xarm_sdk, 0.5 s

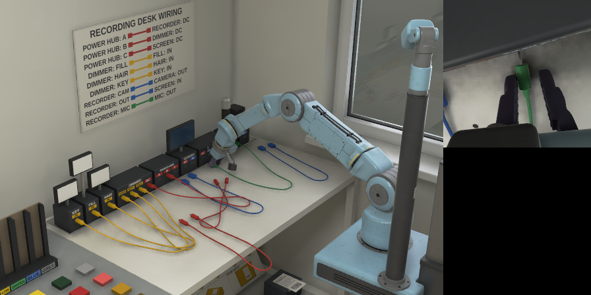R 804 -82 16, 45 -4 -89, -9 -100 0, 24. Base. Camera -686 1741 1155, 57 -71 -41, -78 -62 1
arm.set_servo_cartesian([803.5, -81.8, 15.8, 180.0, -26.9, -5.0])
arm.set_gripper_position(289)
base.move(0.0, 0.0, 0.0)

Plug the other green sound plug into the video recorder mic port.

arm.set_servo_cartesian([803.6, -82.0, 15.8, 179.9, -27.0, -5.1])
arm.set_gripper_position(5)
base.move(0.0, 0.2, 0.0)
